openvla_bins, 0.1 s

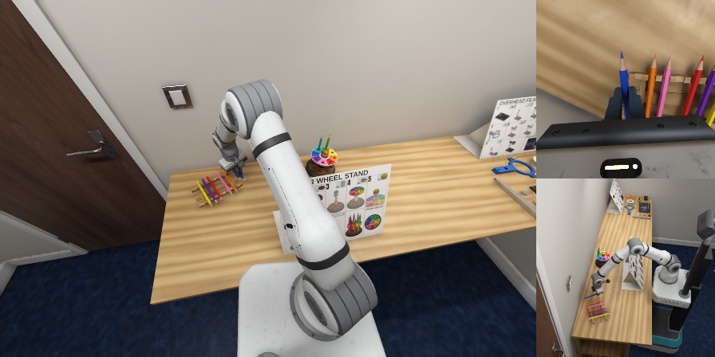R -136 -23 920, 13 58 80, -75 59 -31, 10. Base. Camera 784, 0 -62 -78

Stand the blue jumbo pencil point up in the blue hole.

142 118 122 130 133 110 0 128 128 128
